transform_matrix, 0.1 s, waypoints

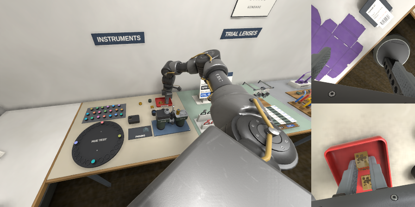R 546 -516 882, 0 0 -100, -86 52 0, 21. L 372 529 1269, 0 0 -100, 0 -100 0, 110. Base. Head -39 44. Camera 114 -52 1464, 56 -45 -70, -63 -78 0
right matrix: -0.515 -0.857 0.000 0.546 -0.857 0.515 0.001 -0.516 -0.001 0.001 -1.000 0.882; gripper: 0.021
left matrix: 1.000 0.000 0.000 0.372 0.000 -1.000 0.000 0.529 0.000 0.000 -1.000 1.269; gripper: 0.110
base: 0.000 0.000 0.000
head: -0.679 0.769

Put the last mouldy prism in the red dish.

right matrix: -0.515 -0.857 0.000 0.546 -0.857 0.515 0.002 -0.516 -0.001 0.001 -1.000 0.882; gripper: 0.038
left matrix: 1.000 0.000 0.000 0.371 0.000 -1.000 0.000 0.529 0.000 0.000 -1.000 1.269
head: -0.670 0.769
